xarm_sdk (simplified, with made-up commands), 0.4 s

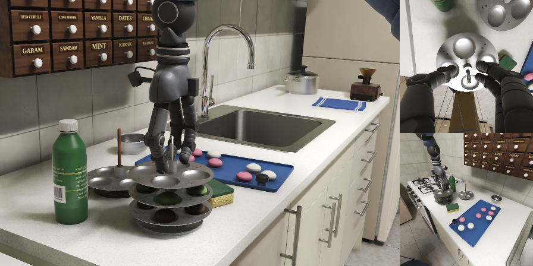R 619 -211 1043, 1 -3 -100, -31 -95 2, 42, tips 0 -33 176, 15 31 178, -15 31 178. Camera 501 608 1307, 7 -96 -25, -100 -9 4
arm.set_servo_cartesian([618.7, -211.0, 1042.9, 178.7, -0.8, -17.9])
arm.set_gripper_position(232)
arm.move_thumb(0.0, -32.8, 176.2)
arm.move_index(15.2, 31.5, 178.1)
arm.move_middle(-15.2, 31.1, 177.8)

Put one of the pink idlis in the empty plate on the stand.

arm.set_servo_cartesian([614.9, -229.2, 1114.8, 178.9, -1.0, -18.4])
arm.move_thumb(0.0, -32.1, 176.1)
arm.move_index(15.2, 31.3, 178.2)
arm.move_middle(-15.2, 32.0, 177.7)
